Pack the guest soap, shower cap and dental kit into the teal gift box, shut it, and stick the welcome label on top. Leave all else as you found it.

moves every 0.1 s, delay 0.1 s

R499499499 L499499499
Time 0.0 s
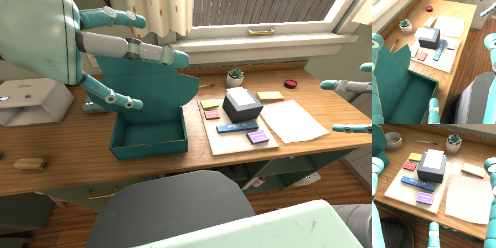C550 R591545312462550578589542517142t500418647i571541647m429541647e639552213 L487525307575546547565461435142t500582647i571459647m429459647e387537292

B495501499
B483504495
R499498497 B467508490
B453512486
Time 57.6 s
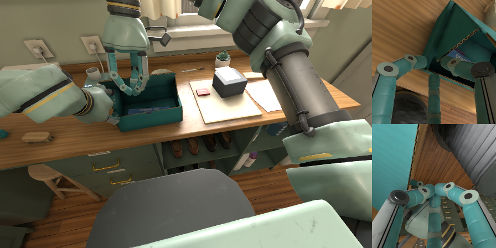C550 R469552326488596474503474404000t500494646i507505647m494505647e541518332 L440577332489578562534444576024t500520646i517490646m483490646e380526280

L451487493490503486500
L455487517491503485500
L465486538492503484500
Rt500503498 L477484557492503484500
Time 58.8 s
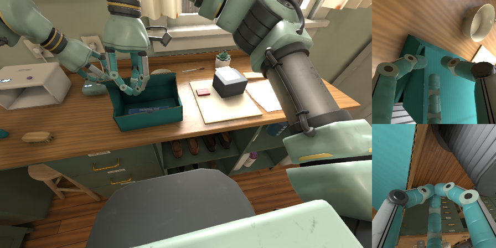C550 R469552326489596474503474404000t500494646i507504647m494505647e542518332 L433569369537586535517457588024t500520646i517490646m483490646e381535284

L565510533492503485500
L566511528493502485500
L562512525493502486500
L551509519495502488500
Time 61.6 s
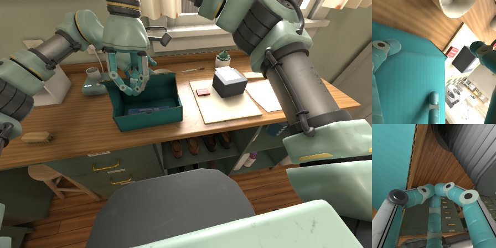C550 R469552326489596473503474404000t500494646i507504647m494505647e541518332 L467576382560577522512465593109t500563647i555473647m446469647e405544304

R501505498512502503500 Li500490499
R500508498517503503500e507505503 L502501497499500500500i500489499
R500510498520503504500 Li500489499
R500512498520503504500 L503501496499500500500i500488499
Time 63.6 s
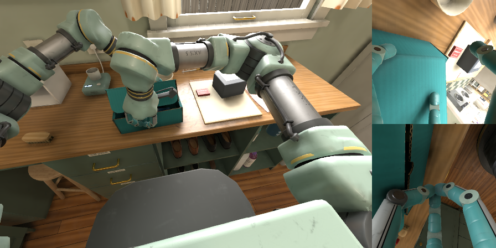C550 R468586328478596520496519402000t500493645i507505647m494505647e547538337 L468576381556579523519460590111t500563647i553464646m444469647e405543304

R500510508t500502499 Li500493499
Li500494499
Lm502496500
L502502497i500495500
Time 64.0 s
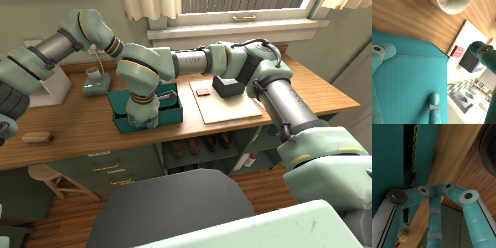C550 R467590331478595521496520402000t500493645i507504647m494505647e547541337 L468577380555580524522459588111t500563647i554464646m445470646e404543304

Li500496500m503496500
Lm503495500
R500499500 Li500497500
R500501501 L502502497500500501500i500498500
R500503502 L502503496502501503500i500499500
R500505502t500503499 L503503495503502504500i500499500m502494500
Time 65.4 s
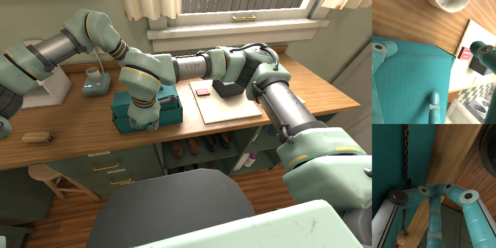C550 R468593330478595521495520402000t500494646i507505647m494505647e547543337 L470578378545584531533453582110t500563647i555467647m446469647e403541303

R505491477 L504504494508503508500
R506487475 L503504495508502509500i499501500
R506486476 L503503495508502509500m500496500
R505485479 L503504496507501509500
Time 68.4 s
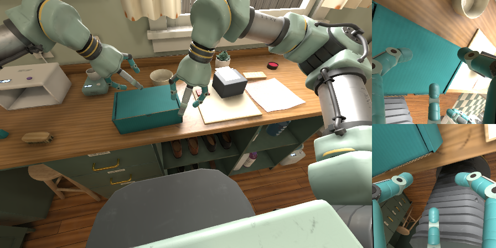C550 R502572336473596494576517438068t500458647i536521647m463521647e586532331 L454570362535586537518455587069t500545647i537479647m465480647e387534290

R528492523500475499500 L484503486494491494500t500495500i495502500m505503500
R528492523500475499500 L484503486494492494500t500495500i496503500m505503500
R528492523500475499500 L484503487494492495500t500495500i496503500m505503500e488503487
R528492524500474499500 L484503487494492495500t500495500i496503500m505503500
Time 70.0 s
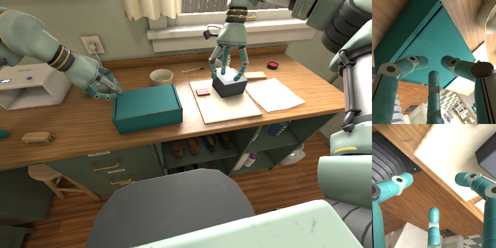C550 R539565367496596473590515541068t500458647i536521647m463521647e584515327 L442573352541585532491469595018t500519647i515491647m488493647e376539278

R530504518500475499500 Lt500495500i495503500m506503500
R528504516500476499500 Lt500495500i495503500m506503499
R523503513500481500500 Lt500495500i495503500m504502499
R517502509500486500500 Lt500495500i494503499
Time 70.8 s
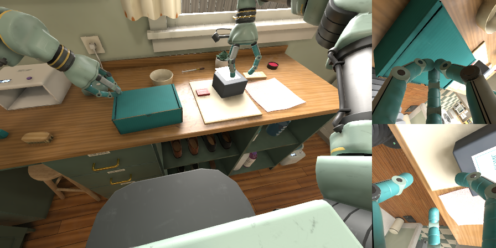C550 R553567376508596473567515573068t500458647i536521647m463521647e579513327 L442573352541585532491469595000t500509648i507496648m494497648e376539278

Li492505496
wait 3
R499500498 Li493504496m506504496
hold
hold
R500499498
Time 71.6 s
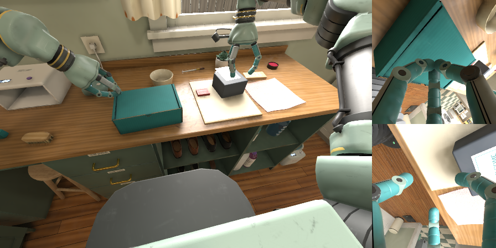C550 R553567376508596473567515573068t500458647i536521647m463521647e579513327 L442573352541585532491469595000t500508647i506497648m494497647e376539278

hold
Lt500496498i494504497
Lm505503497
R501499497 L501499499
R503499497 L502499499500501500500i494503496 B500500502
R505499496 L504499500 B501500504
R507499495501501500500 L507498500500502500500 B501500507
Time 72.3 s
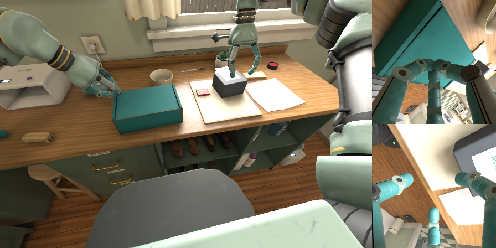C550 R553567375508596473567515573068t500458647i536521647m463521647e580513327 L442573352541585532491469595000t500509647i506497648m494497647e376539279

R510499493500502500500 L509499502500502500500 B501499508
R513499492500503500500 L511499502500503500500 B501499510
R516498490500503500500 L514498502500503500500i495504497 B502499512
R519499489500504500500 L516498503500503500500 B503500515
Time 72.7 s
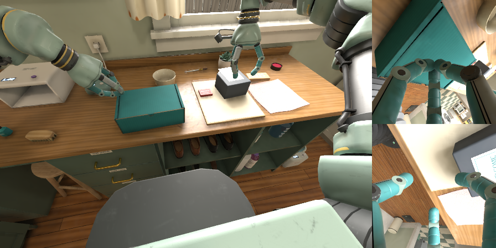C550 R556567374507596474568514572068t500458647i536521647m463521647e583513326 L445573353542586531493469595000t500509647i507497647m494497647e378538280

R519499488500504500500 L517499504500504500500 B503499517
R521499486500505500500 L519499504500504500500i495503497m504503497 B503499518
R524499484500505500500 L521499504500505500500 B503499520
R527499482500505500500 L524498503500505500500 B504500521
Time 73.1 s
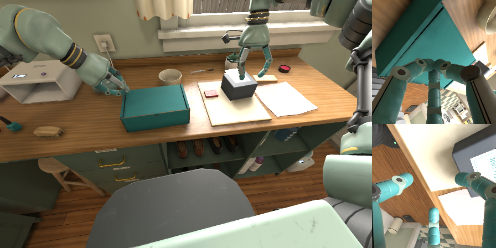C550 R562567371506596473571514569068t500458647i536521647m463521647e590513323 L450573354543586529497469595000t500509647i507497647m494497647e381538284

R527499482500505500500 L524498504500505500500 B504499523
R527498481500505500500 L525499504500506500500 B504499523
R528499480500506500500 L526499504500506500500 B504499525
R530499478500506500500 L528499503501507500500 B504499525
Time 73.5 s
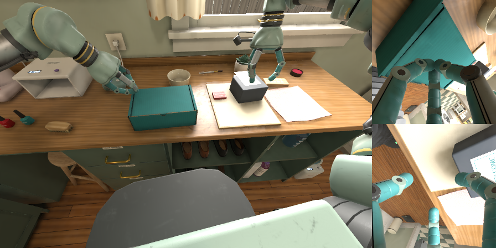C550 R570567366505596473575514564068t500458647i536521647m463521647e599513318 L457573356544586526502469595000t500508647i507497647m494497647e385538289

R530499477500507499500 L528499503501506500500 B504499526
R530498476500507499500 L529499502500506500500 B504499526
R530498475500507500500 L530498502500506500500 B504499526
R529498475500507500500 L529499502500507500500 B504498526
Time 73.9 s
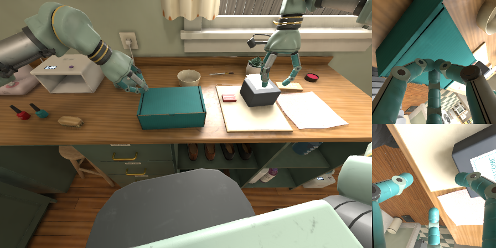C550 R579567359503596473580514559068t500458647i536521647m463521647e609514311 L466573357546586524509469595000t500508647i507497647m494497647e390537294

R528499474499506500500 L529498501500507500500t500497498 B504499527
R527499475499506500500 L529499500500507500500 B505499527
R526498475499506500500 L527499500500506500500 B504499526
R524498475500506500500 L526499499501506499500t500496498 B504499524
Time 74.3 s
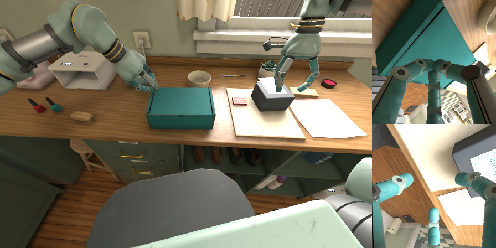C550 R589567351501596473584514553068t500458647i536521647m463521647e618516304 L476573358547586520517469594000t500509647i507497647m494497647e397537299

R525498475500506500500 L527499499501506500500 B504499523
R523498474500506500500 L526498497501506500500 B504499522
R521498476500506500500 L524499498500505500500 B503499522
R519499477500505499500 L522499498500505500500m504503497 B503499520
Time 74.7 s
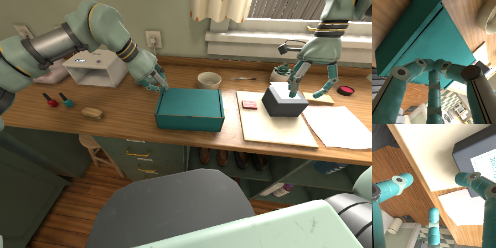C550 R597567344499596473587514547068t500458647i536521647m463521647e626518296 L484573358549586517523469592000t500509647i507497647m494497647e403537303

R517498479500504499500 L519498497500504499500i496503497 B503499519
R515498481500504499500 L518498497500504500500 B503499517
R514499483499504500500 L516499497500504500500 B503499515
R512498484500504500500 L515499497500504500500 B502499513
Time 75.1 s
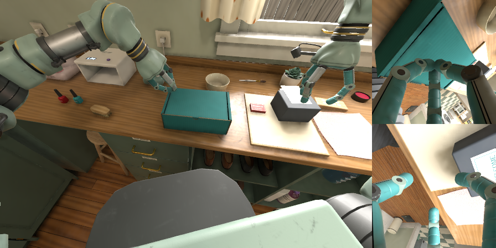C550 R603567337498596473589514543068t500458647i536521647m463521647e631521289 L491573358549586514527469591000t500509647i507497647m494497646e408537306

R511499486 L512499498 B502500511
R508498488500502500500 L510498497500502500500 B501500509
R505498490 L507498497 B501500506
R503498493 L504499498500501500500 B501500505
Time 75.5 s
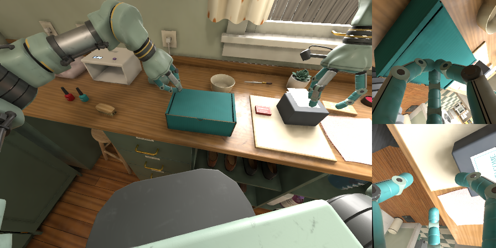C550 R606567333497596473591514539068t500458647i536521647m463521647e634523284 L496573357550586512531469590000t500509647i507497647m494497646e411536307

R502499495500501500500 L503499498
R501499497 L501499499
hold
hold
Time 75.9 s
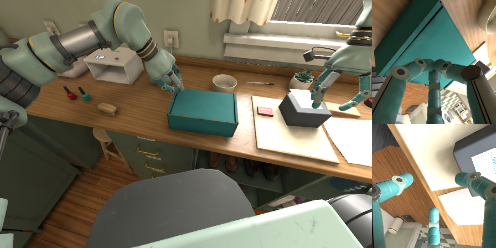C550 R607567332496596473591514538068t500458647i536521647m463521647e635524283 L497573357550586512532469590000t500509647i507497647m494497646e412536308

hold
hold
hold
R502499506 Lt500497498
R506500514e493498513
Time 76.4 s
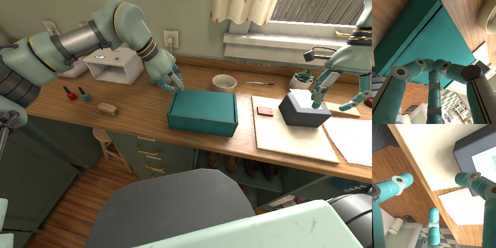C550 R607567332496596473591514538068t500458647i536521647m463521647e635524283 L497573357550586512532469590000t500509647i507497647m494497646e412536308

R512501530e486494524
R517503543
R520504554
R522506559
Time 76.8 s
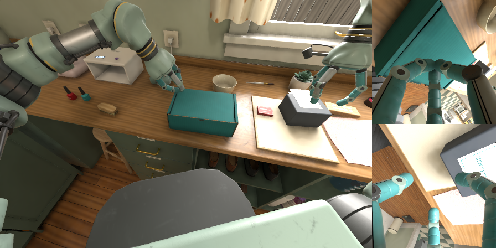C550 R611568339496596472591515538068t500458647i536521647m463521647e632522288 L497573357550586512532469590000t500509646i507497647m494498646e412536308

R522509559501499499500
R522510556
R518510545
R513508533
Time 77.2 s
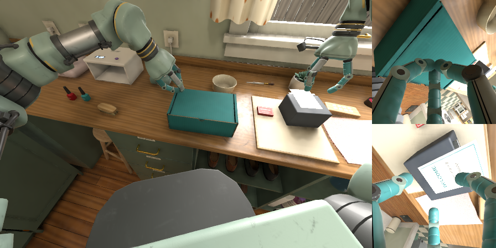C550 R618571358496596472591515538068t500458647i536521647m463521647e620519304 L497573357550586512531469590000t500509646i507497647m494498646e412536308

R507505518
hold
R500499501501500499500
hold
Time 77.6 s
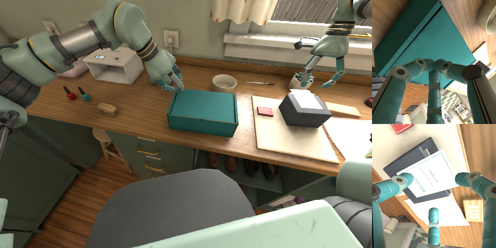C550 R621573367496596472591515538068t500458647i536521647m463521647e611521313 L497573357550586512531469590000t500509646i507497647m494498646e412536307

hold
hold
hold
hold
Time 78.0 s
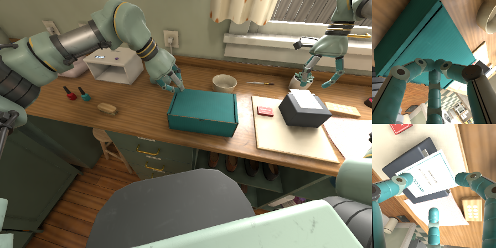C550 R621573367497596473591514539068t500458647i536521647m463521647e611521313 L497573357550586512531469590000t500509646i507497647m494498646e412536307

Lm503503498
R498497497
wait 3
R499499498
hold
R499501498
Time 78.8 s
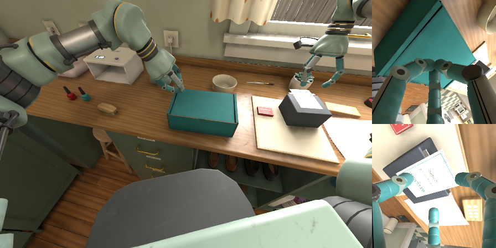C550 R621573367497596473591514539068t500458647i536521647m463521647e611521313 L497573357550586512532469590000t500509646i507497647m494498646e412536308

R499506497
R498512497
R498519496
R498522496
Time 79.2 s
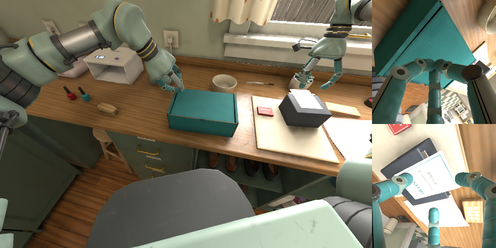C550 R621576367497596473591514539068t500458647i536521647m463521647e612522313 L497573357550586512532469590000t500509646i507497647m494498646e412536308

R498522495
R498518494
R498512494
R499507495
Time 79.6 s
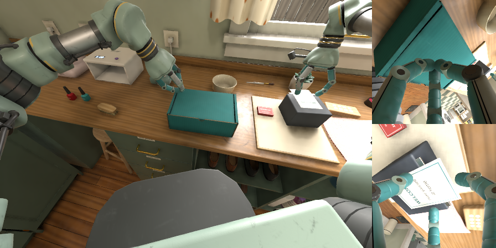C550 R621583366497596473591514539068t500458647i536521647m463521647e614525312 L497573357550586512532469590000t500509646i507497647m494498646e412536307

R499503497
hold
hold
Rt500504500i496498500m504498500
Rt500505500i495497500m505498500
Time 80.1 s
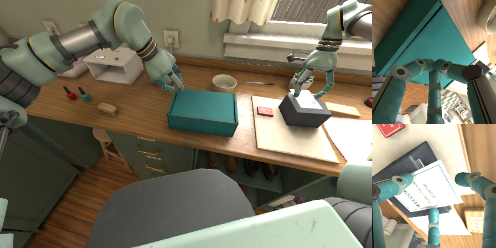C550 R621584366497596473591514539068t500458647i536521647m463521647e616527311 L497573357550586512532469590000t500509646i507497647m494498646e412536308

Rt500505500
Rt500505500i495497500m505497500
Rt500505500i495497500
Rt500505500i495497500m505497500
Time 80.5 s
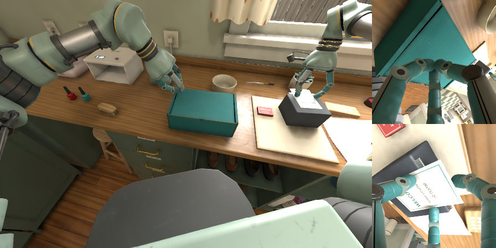C550 R621584366497596473591514539059t500464647i530518647m465520647e616526311 L497573357550586512532469590000t500509646i507497647m494498646e412536308

Rt500506500i495497500m505497500
Ri495497499m506497499
Rt500506500i495497500
Rt500506500i495497500m506496499 Lm503502498
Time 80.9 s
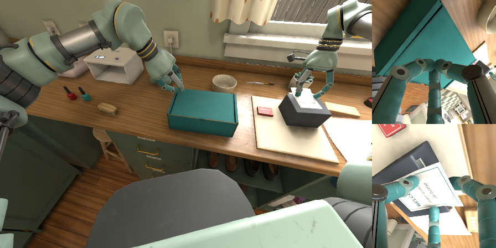C550 R621584366497596473591514539051t500468647i524514647m466520647e616526311 L497573357550586512532469590000t500509646i507497647m494498646e413536308

Rt500507499i496497500
Rt500507499i495497500m505497500
Rt500507499i495497500m505498500
Rt500506500i495497500m505498500
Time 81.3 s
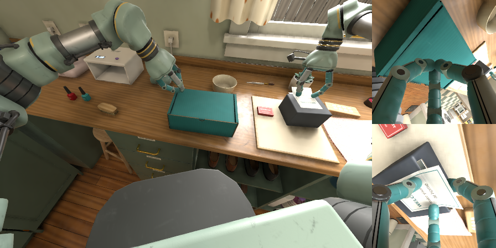C550 R621584366496596473591514539039t500473647i519511647m471516647e616526311 L497573357550586512532469590000t500509646i507497647m494498646e413536308

Rt500506500i495497500m505497500
Rt500506500i495497500m505497500
Rt500507499i495497500m505497500
Rt500508499i495497500m505497500
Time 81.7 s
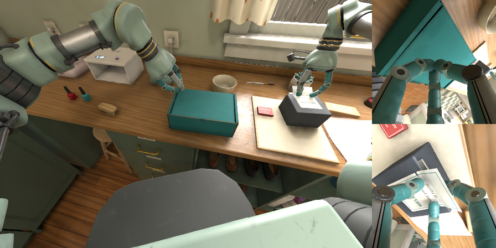C550 R621584366496596473591515539029t500476648i514508647m476514647e616526311 L498573357550586512532469590000t500509646i507497647m494498646e413536308

Rt500508498i499500499m506497499 Li495503498m504503498
Rt500508499
Rt500507499m506498500
Rt500507499m505498500 Li495503497
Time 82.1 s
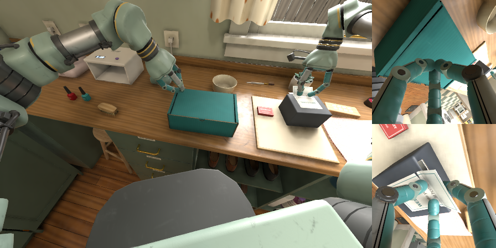C550 R621583366496596473591515539021t500481647i513508647m481511646e616526312 L498573357550586512532469590000t500509646i507498647m494498647e413536308

Rt500507499m504498500
Rt500507499m505497500
Rt500507499
Rt500507499m505498500
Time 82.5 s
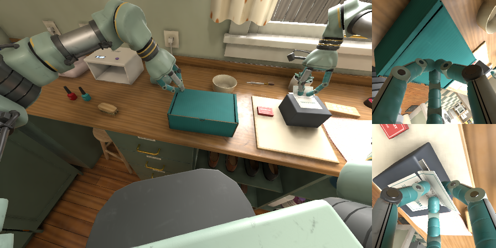C550 R621583366496596473591515539015t500485648i513508647m485508647e616526312 L498573357550586512531469590000t500509646i506498647m494498647e413536308

Rt500507499m506497500
Rt500507499
Rt500508499m501500499
Rt500506497i496497498m506498497
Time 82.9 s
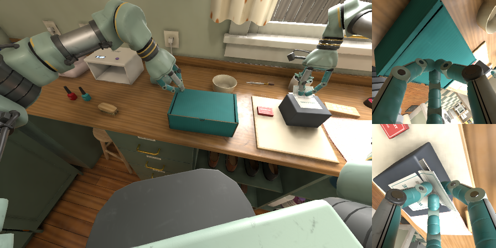C550 R621583366496596473591515539010t500489648i513508647m488506648e616526312 L498573357550586512531469590000t500509646i506498647m494498647e413536308

Rt500511494i490494495m512494494
Rt500515491i484490491m517491490
Rt500517491i483490490m517492490
Rm514495492
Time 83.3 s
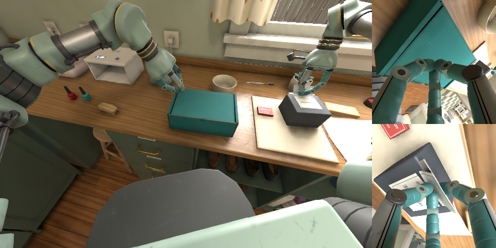C550 R620583366496596473591515539004t500490648i511507646m494500644e616526312 L498573357550586512531469590000t500509646i506498647m494498647e413536308

Lt500496498i496503497
hold
R503504499
R503502499
R503499499
R503497499
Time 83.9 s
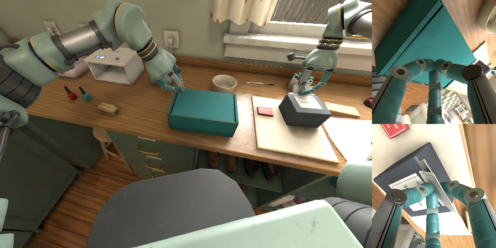C550 R620583366496596473591515539003t500490648i511507646m495500644e616526312 L498573357550586512531469590000t500509646i507498646m494498647e413536308

R502494499
R502490497
R501484495t500515492m512496493
R500475492500501499500i488493492
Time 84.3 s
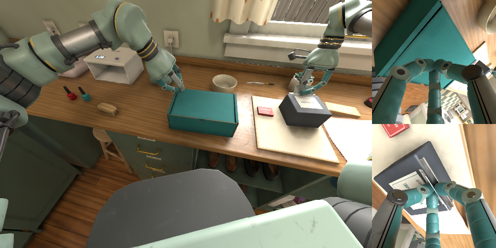C550 R621582365497596472591514539000t500492647i507504645m495500644e616525311 L498573357550586512532469590000t500509646i507498646m494498647e413536308

R497466488500503500500t500510495i493495496m507497496
R497457485499507501500
R496451484498512503500
R493451484497517505500i492495495
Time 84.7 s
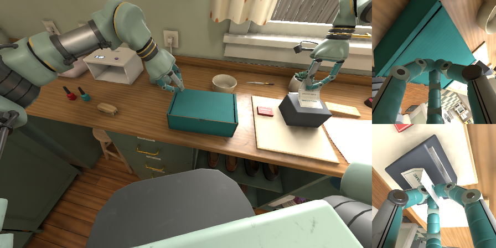C550 R621573363496596473592514536000t500492647i507504645m495502644e616520308 L497573357550586512531469590000t500509646i507498646m494498647e412536307

R487455486496520506500
R474466488495523506500
R462477490494524506500
R451488492494524507500
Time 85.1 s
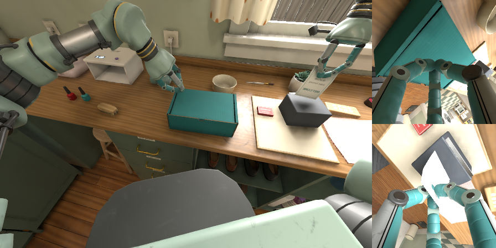C550 R617559359485595471596521516000t500492647i507505645m495502644e614513306 L497573357550586512532469590000t500509646i507498646m494498647e412536308

R445494493495524507500
R442497493495524507500e515524497
R441498493495524507500t500511494i491494494m509496495
R442497493495525507500t500512493i489493493m511495493
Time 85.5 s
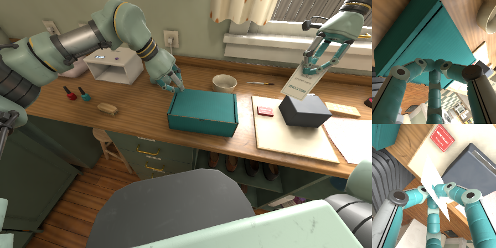C550 R601556357471591471596528489000t500492647i507505645m495502644e618516304 L497573357550586512532469590000t500509646i507498646m494498647e412536308

R442497493495525507500t500514492i488492491m512494492
R442497493495525507500
R441498493495525507500i488492492
R441500494495525507500
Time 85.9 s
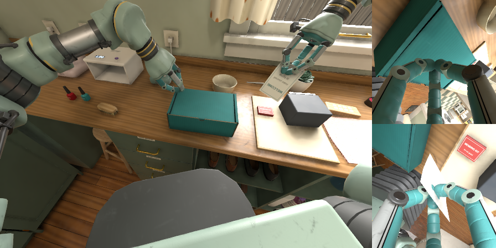C550 R582556356457587476587533463000t500493647i507504644m495502644e622525303 L497573357550586512532469590000t500509646i507498646m494498647e412536308

R441501494495525507500 Li495503498
R441503494495525508500
R441504494496525508500
R440505494496525508500 Li495503497
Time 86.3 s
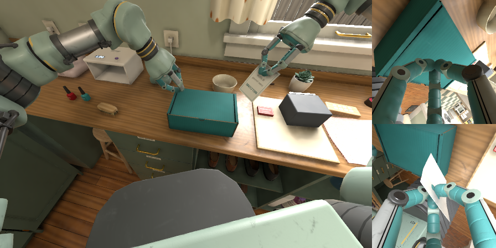C550 R563556354446583485572535440000t500493647i507504645m495502644e624532304 L497573357550586512532469590000t500509646i507498647m494498647e413536308

R440505494496525507500
R440505494495525507500e496509507 Lm503502497
R441505494495524507500e494507509
R442505494495523508500e492503510
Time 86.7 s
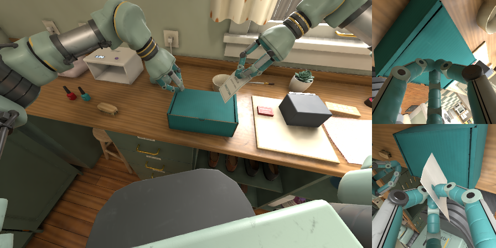C550 R544558353438578497550537422000t500493647i507504645m495502644e624537305 L497573357550586512532469590000t500509646i506498647m494498646e413536308

R446504494496522507500e489504513
R455503494496518506500e489502512
R467502495497514504500 Lm504503498
R480500497498508503500t500512494i490493494m510495495
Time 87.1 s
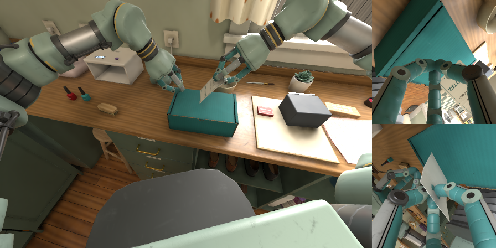C550 R527560352433574509527535410000t500493647i507504645m495502644e622538308 L497574357550586512532469590000t500509646i506498647m493497646e413536308

Rt500510495i493495496m508497496
hold
Ri492494495
R499499498
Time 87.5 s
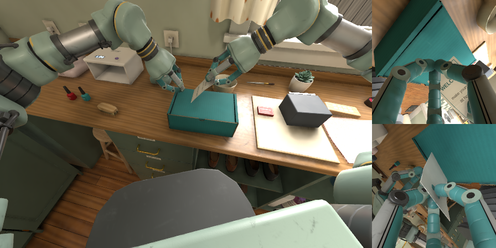C550 R522560352432572512520534408000t500493647i507505645m495502644e620537310 L497573357550586512532469590000t500509646i506498647m493498646e413536308

hold
R499502498 L502499498
R500508498 L506500497
R501516498 L513500495
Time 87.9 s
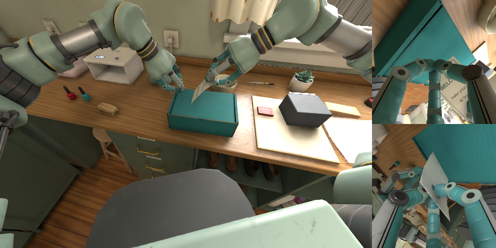C550 R522560352432572512520534408000t500493647i507505645m495502644e620538310 L498573357550586512531469590000t500509646i506498647m493498646e413536308

R504523497500499500500 L520501493
R506526497 L525502492
R509527496 L527504492
R510526496 L525508492501499499500
